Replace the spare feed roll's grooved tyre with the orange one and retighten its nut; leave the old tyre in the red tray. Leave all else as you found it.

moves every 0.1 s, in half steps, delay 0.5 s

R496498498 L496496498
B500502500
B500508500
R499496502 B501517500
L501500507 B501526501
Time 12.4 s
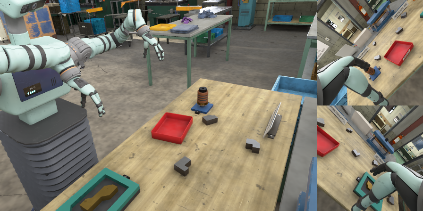C529 R442594415500600500583500444081t513490603i518589604m503590605e390534362 L490583517500600500417500556081t513510603i518411604m503411605e432573582

B501533501
B501540501
B501547501
B501553501
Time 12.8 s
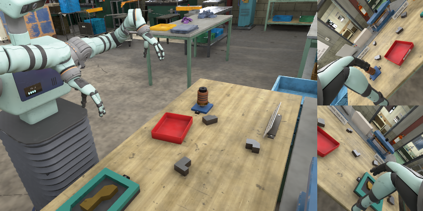C529 R442594416500600500583500444081t513490603i518589604m503590605e391534363 L491582518500600500417500556081t513510603i518411604m503411605e433573583

B502557501
B502561501
B502565501
B502567502
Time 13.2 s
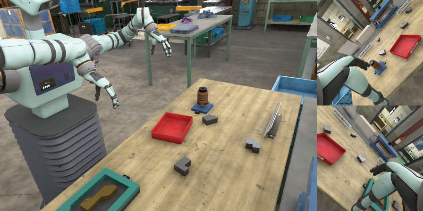C529 R451594427500600500583500444081t513490603i518589604m503590605e400534375 L499583529500600500417500556081t513510603i518411604m503411605e441574595

B501568502
B501568501
B502567501
B502565502
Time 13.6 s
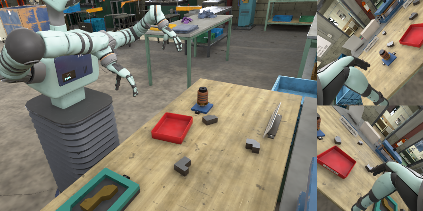C529 R466594448500600500583500444081t513490603i518589604m503590605e415534395 L513583551500600500417500556081t513510603i518411604m503411605e456573616

B502562502
B502558501
B502553501
B501548501
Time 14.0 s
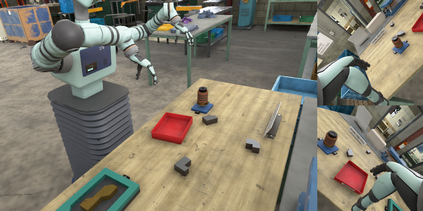C529 R486594477500600500583500445081t513490603i518589604m503590605e433534421 L533583580500600500417500555081t513510603i518411604m503411605e473574641

B501541501
B501533501
B501526500
B500518500
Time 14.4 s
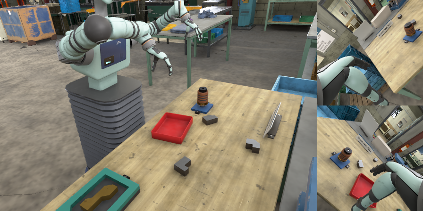C529 R502594500500600500584500445081t513490603i518589604m503590605e449534443 L549583603500600500416500555081t513510603i518411604m503411605e488573664

B500510500
hold
hold
hold
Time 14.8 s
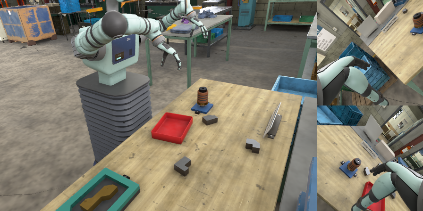C529 R512594514500600500584500445081t513490603i518589604m503590605e460534459 L559583617500600500416500555081t513510603i518411604m503411605e499573680

hold
hold
hold
hold
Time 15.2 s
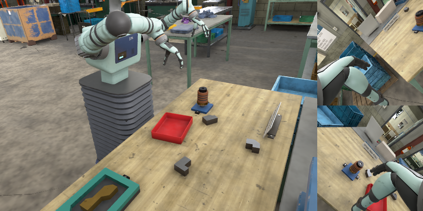C529 R514594517500600500584500445081t513490603i518589604m503590605e463534463 L560583620500600500416500555081t513510603i518411604m503411605e502573684

hold
hold
Le506508496
Le511524494
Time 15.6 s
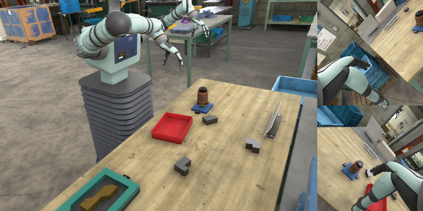C529 R514594517500600500584500445081t513490603i518589604m503590605e463534463 L560583620500600500416500555081t513510603i518411604m503411605e502573684

Lt500499501i500501501m500502500e515526491
R495498491 L497498492500504500500t500493501i500507501m500507500
R487496479 L495500481500508500500t500489501i500512501m500512500
R475496457 L493502460500518500500t500493501i500510500m500512500
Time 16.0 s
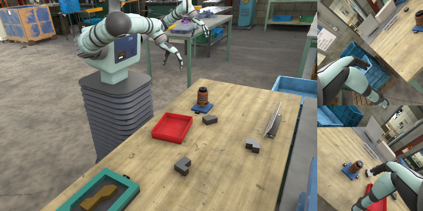C529 R514594517500600500584500445081t513490603i518589604m503590605e463534463 L560583620500600500416500555081t513510603i518411604m503411605e502573684

R466498433 L490506441500528500500t500495500i500506499m500505500
R459498417 L490510428501534498500t500496500i500500499m500504500e539496480
R457498412 L489510424501536498500t500496500i500501500m500502500e546498474
R455498411 L491510424500536500500t500495501i500503500m500503500e547488472
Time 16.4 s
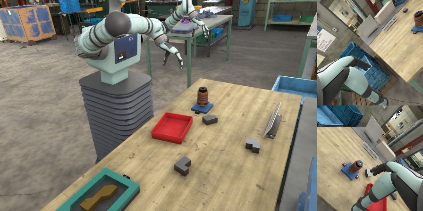C529 R514594516500600500584500445081t513490603i518589604m503590605e463534463 L560583619500600500418500557077t513506604i518417606m503415605e504577683

R455498411 L490512426497536501500t500499500i500500499m500501500e542478472
R457496412 L490512426497536501500t500495500i500502500m500502500
R455496411 L491510424498536499500t500502499i500499500m500499500
R456498409 L489510424498536499500t500501500m500499500
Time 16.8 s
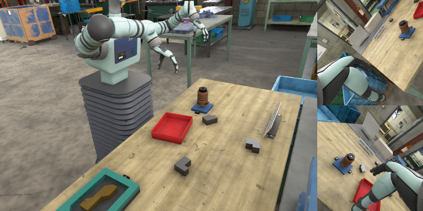C529 R506594500500600500584500445081t513490603i518589604m503590605e450535452 L559586605500600501432499573062t513498605i518424606m504424605e510575680

R456498409 L489510425498536499500m500499500e543460460
R456498409 L492510427498536499500
R457498412 L494510428498536499500e565544434
R462496421 L493510425497536501500
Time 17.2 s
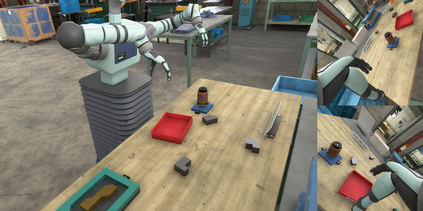C529 R497594480500600500584500446081t513490603i518589604m503590605e427538442 L558589588499600501455499589056t513494605i518426605m504426605e520570674

R466496431 L489512424498536499500
R475498452 L489512424498536499500
R485496474 L491510424498536499500
R493496491 L490512426498536499500
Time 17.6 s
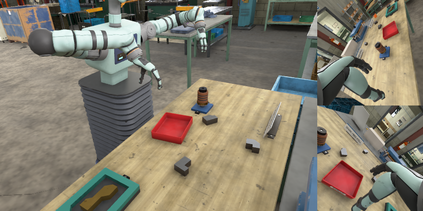C529 R488594460500600500584500446081t513490603i518589604m503590605e403541441 L556592572500600501480499598058t513496605i518426605m504425605e530562664

L490512426498536499500
L492510427498534499500
R499498502 L491510429500534500500
L490512428499536497500
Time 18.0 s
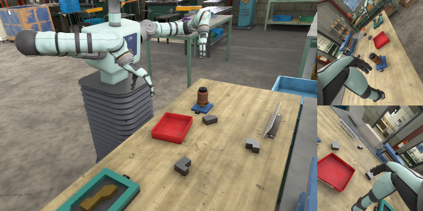C529 R481594447500600500584500446081t513490603i518589604m503590605e389542444 L555595555499600501509499600058t513496605i518426605m504425605e543574647

L490512426498536499500
L492512427498534499500
L492512427498534499500
L492518423498524499500
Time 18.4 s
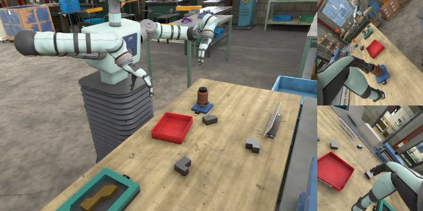C529 R481594446500600500584500445081t513490603i518589604m503590605e388542444 L553598538499600501536500593058t513496605i518426605m504425605e550580627

L491528415
L493536436499500497500
L496542470
L499530493
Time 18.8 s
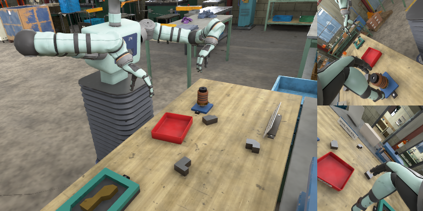C529 R481594446500600500584500445081t513490603i518589604m503590605e388542444 L552602521499600501560500580058t513496605i518426605m504425605e551582606

L499510502
hold
hold
L499496502
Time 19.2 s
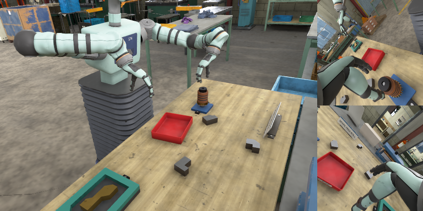C529 R481594445500600500584500445081t513490603i518589604m503590605e388542444 L550609505500600501567499575058t513496605i518425605m504425605e548584588

hold
R498494504
L499494506
R500494504 L499492506
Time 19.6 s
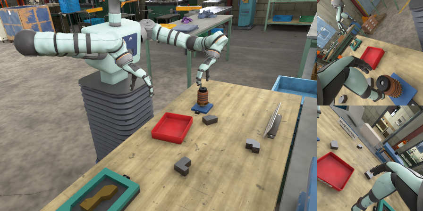C529 R481594446500600500584500445081t513490603i518589604m503590605e388542444 L550613504500600500566500575058t513496605i518425605m504425605e547586587

hold
R498496504
L499498502
L499502502
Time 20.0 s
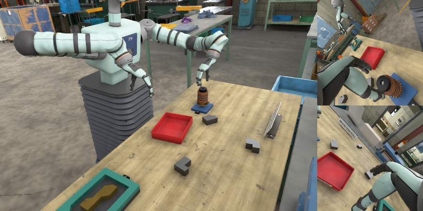C529 R481594446500600500584500445081t513490603i518589604m503590605e388542444 L550612504500600500566500575058t513496605i518425605m504425605e547586587

L498516504
L498530504e492526494
L499532502
L500530504t500498500i500504500m500504500
L498524504t500492500i500509500m500510500
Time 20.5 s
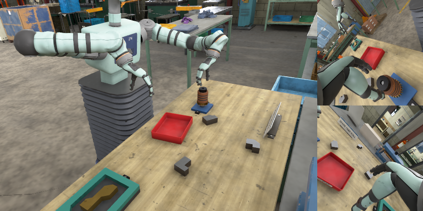C529 R481593446500600500584500445081t513490603i518589604m503590605e388541444 L550612504500600500566500575058t513496605i518425605m504425605e547586587

L498518504t500490500i500512500m500512500
Lt500490500i500512500m500512500
L499500502t500490500i500505500m500505500
Lt500498500m500501500
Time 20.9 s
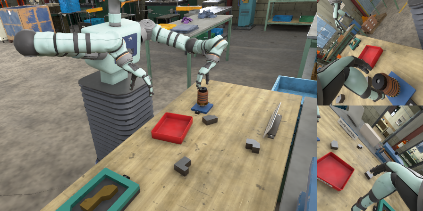C529 R481593446500600500584500445081t513490603i518589604m503590605e388542444 L550618504500600500566500575058t513496605i518425605m504425605e545590587

Lt501489498i500509498m500503499
L500496504500492500500t502473492i499520494m500509497
L499496502500466500500t504463485i499526490m500513495
L499496502500442500500t503467487i499525491m500511496
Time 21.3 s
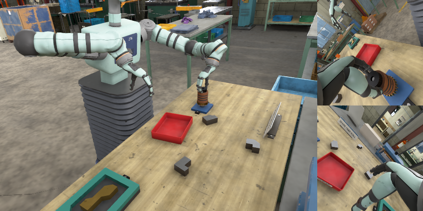C529 R481593446500600500584500445081t513490603i518589604m503590605e388542444 L550622504500600500566500575041t513489605i518435605m504435605e545593587

L498494504500434500500t503466486i499526491m501513496
L498494504500428500500t503469489i500524493m501512497
L499496502498412499500t503472491i501522494m501511497e504506530
L498496504498400499500t502476493i501519495m500509498
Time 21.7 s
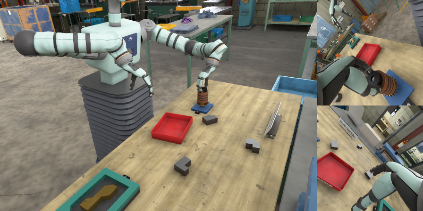C529 R481593446500600500584500445081t513490603i518589604m503590605e388542444 L550622504500600500564499577031t513483605i518439605m503440605e545593588

L497496503499396502500t501482496i499514497m500506499
L497496503499394502500t501487498i499511498m500505499e494500469
L497496503500392500500t502491498i500509498m501504499
L497498501501392498500t502493499i500507499m501503499
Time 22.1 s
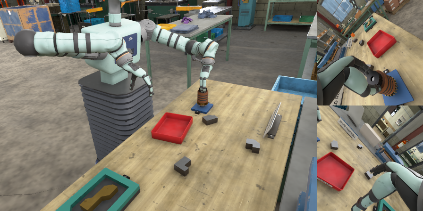C529 R481593446500600500584500445081t513490603i518589604m503590605e388542444 L550622504500600501520499598030t513483604i516439605m503441605e546595596

L497498501503392499500t502494499
L497496501503400499500t503490499i499508499m500503499
L497496501501426498500t503485497i499511497m500505498e482476440
L496496500501450498500t504481496i499513497m500506498e496458459
